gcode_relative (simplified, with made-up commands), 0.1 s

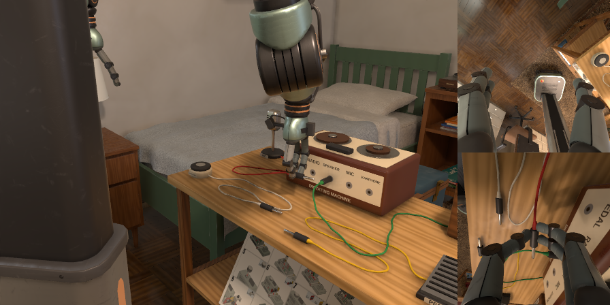R 429 -336 84, 0 -1 -100, 92 -40 0, 6, tips 0 -11 144, 12 11 146, -12 12 146. L 584 254 276, 0 0 -100, 0 -100 0, 126, tips 0 75 145, 12 -74 147, -12 -74 147. Base. Camera -523 -309 476, 93 14 -34, 14 -99 -1

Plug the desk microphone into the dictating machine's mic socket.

T1 G91 G1 X-9.9 Y-4.2 Z2.6 A0.0 B0.2 C7.8 S0.0
